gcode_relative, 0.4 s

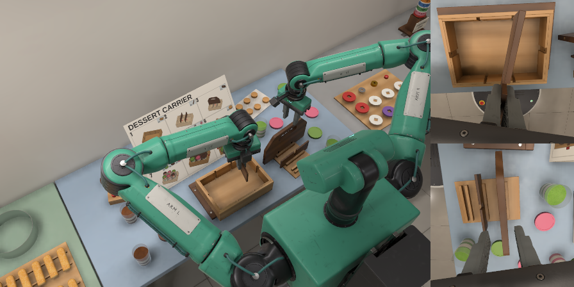R 485 -232 199, -1 -1 -100, 98 21 -1, 34. L 420 27 192, 0 -1 -100, -21 -98 1, 5. Base. Camera -158 456 1280, 52 -30 -80, -53 -84 -3

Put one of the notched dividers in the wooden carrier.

T1 G91 G1 X3.1 Y18.6 Z-9.1 A-0.2 B0.0 C-4.3 S33.8
T2 G91 G1 X6.8 Y39.1 Z-69.8 A-0.3 B-0.2 C11.0 S0.0
